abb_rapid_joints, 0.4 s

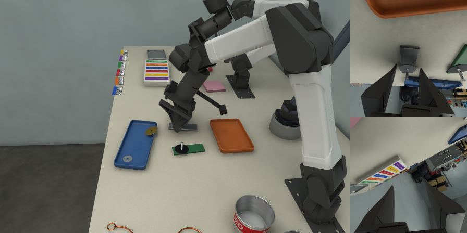R joints -7 -56 148 33 82 13, 284 -295 931, 82 3 -57, 15 95 26, 75. L joints 53 27 97 35 108 35, 341 -26 816, 46 -8 -89, 25 97 4, 56. Camera 435 634 1309, -10 -81 -57, -100 9 4
T_ROB_R: MoveAbsJ [-7.2,-55.5,147.5,33.3,82.4,13.4], vmax, fine, tool0;
T_ROB_R: g_MoveTo 75.0;
T_ROB_L: MoveAbsJ [53.2,26.6,96.8,35.5,108.4,34.5], vmax, fine, tool0;
T_ROB_L: g_MoveTo 55.8;

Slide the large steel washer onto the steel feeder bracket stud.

T_ROB_L: MoveAbsJ [57.0,18.9,95.4,43.7,109.8,38.2], vmax, fine, tool0;
T_ROB_L: g_MoveTo 55.7;
